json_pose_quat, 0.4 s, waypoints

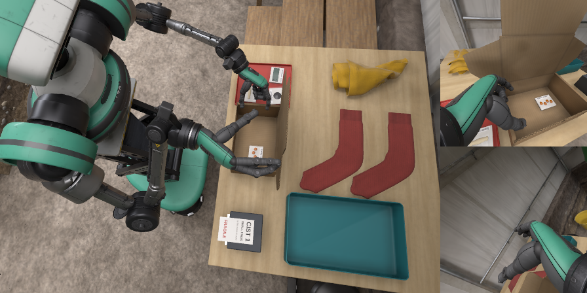R 518 -134 465, 90 44 -7, 44 -90 -1, 96, tips 15 -12 123, 21 106 124, 4 106 125, -13 107 122, -28 104 102. L 490 103 125, 0 -63 -77, -100 2 -2, 49, tips 15 -3 124, 15 -90 125, 6 -43 74, -10 -40 66, -21 -39 60. Base. Camera 501 -318 996, -13 28 -95, 99 12 -10
{"right": {"position": [0.518, -0.134, 0.465], "rotation": [0.156, -0.712, -0.163, -0.665], "gripper": 0.096, "thumb": [0.015, -0.012, 0.123], "index": [0.021, 0.106, 0.124], "middle": [0.004, 0.106, 0.125], "ring": [-0.013, 0.107, 0.122], "little": [-0.028, 0.104, 0.102]}, "left": {"position": [0.490, 0.103, 0.125], "rotation": [0.234, 0.658, -0.673, 0.242], "gripper": 0.049, "thumb": [0.015, -0.003, 0.124], "index": [0.015, -0.090, 0.125], "middle": [0.006, -0.043, 0.074], "ring": [-0.010, -0.040, 0.066], "little": [-0.021, -0.039, 0.060]}, "base": [0.000, 0.000, 0.000]}

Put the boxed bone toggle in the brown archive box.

{"left": {"position": [0.472, 0.244, 0.071], "rotation": [0.267, 0.645, -0.669, 0.258], "ring": [-0.010, -0.041, 0.066]}}
